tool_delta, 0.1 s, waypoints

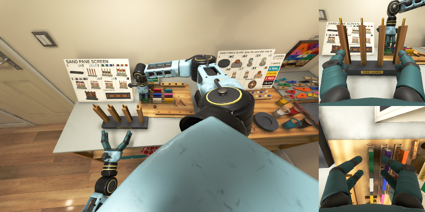R -100 579 480, 0 100 7, 1 -7 100, 42, tips 19 -29 131, 19 29 131, -19 29 131, -19 -29 131. L -224 551 197, 1 -9 100, 100 0 -1, 112, tips 19 66 131, 19 -66 131, -19 -66 131, -19 66 131. Base. Head -49 55. Camera 660, 0 82 57, 100 0 0

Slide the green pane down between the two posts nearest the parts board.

R500498514501500500489t500506498i500491498m500491498r500510498 L500500500500500500500r500500500 B500499501 E502497
